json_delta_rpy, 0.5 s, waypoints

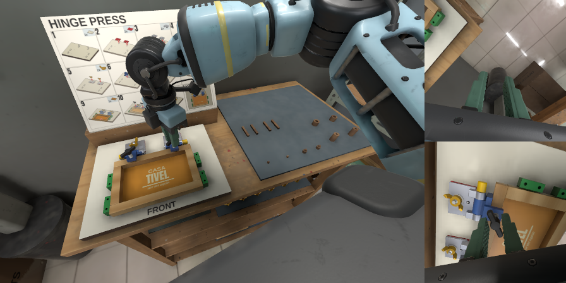R 520 -66 94, 0 0 -100, -95 -32 0, 20. L 401 308 244, 0 0 -100, -42 91 0, 25. Base. Head -26 48. Camera 197 -34 422, 60 -29 -74, -44 -90 0

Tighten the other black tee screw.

{"right": {"position": {"x": -0.3, "y": -0.6, "z": 17.1}, "rotation": {"roll": 0.1, "pitch": -0.1, "yaw": 8.2}, "grip": 0.18}, "left": {"position": {"x": 0.1, "y": 0.1, "z": 0.1}, "rotation": {"roll": -0.2, "pitch": 0.1, "yaw": 0.2}}, "base": {"forward": -0.1, "left": -0.2, "turn_left": 0.0}, "head": {"pan": 0.1, "tilt": 0.0}}
